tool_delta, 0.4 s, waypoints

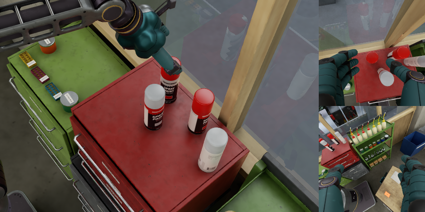R -330 855 -202, 73 60 32, 22 23 -95, 202, tips 0 -119 232, 37 116 235, 0 116 235, -37 116 235. L 55 952 777, 43 86 27, 50 3 -87, 101, tips 0 66 231, 37 -62 234, 0 -63 234, -37 -62 234. Camera 1225, 4 85 52, 100 -4 0

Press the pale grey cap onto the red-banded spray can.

R499501499500500500500 L447502429500500500499t500500500i500500500m500499499r500500500
